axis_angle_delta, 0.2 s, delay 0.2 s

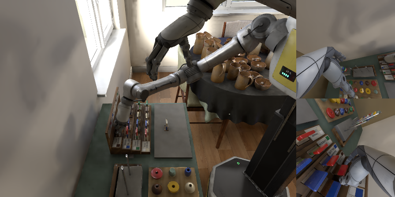R 777 -388 108, 39 -31 -87, 45 88 -12, 28, tips 13 19 134, 17 79 136, 7 49 68, -11 46 60. L 648 -89 599, 0 0 -100, -100 0 0, 104, tips 9 10 133, 25 -112 135, 6 -113 135, -11 -113 131. Base. Camera 898 335 888, -30 -71 -64, -91 41 -3

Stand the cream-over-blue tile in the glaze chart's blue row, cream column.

right position: -0.4 0.1 2.4; rotation: 0.28 0.17 -0.94 6.4; gripper: 2.9; thumb: 0.0 0.0 0.0; middle: 0.0 -0.1 0.1; ring: 0.0 -0.1 0.1
left position: 0.0 0.0 0.0; rotation: 0.46 0.89 -0.02 0.1
base: 0.0 0.0 0.0
